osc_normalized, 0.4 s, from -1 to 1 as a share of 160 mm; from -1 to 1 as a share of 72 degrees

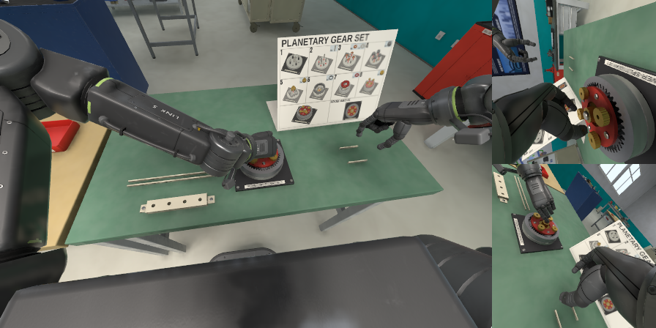R 352 -341 182, 1 0 -100, 82 58 1, 25, tips 12 13 105, 12 66 106, 5 36 62, -9 33 55, -18 33 50. L 419 -89 104, 70 -5 -71, 7 100 0, 18, tips 13 -18 105, 12 -61 106, 5 -36 62, -8 -34 56, -18 -33 49. Base. Head -7 57. Camera 122 -10 482, 54 -6 -84, -12 -99 0

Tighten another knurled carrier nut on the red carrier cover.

[0.000, 0.000, 0.000, 0.000, 0.000, 0.000, 0.38, 0.000, 0.000, 0.000, 0.000, 0.000, 0.000, 0.000, 0.000, 0.000, 0.000, 0.000, 0.000, 0.000, 0.000, 0.000, -0.105, 0.096, -0.088, -0.004, -0.005, 0.115, 0.55, 0.000, 0.000, 0.000, 0.000, 0.000, 0.000, 0.000, 0.000, 0.000, 0.000, 0.000, 0.000, 0.000, 0.000, 0.000, 0.000, 0.000, 0.000, 0.000, 0.000]
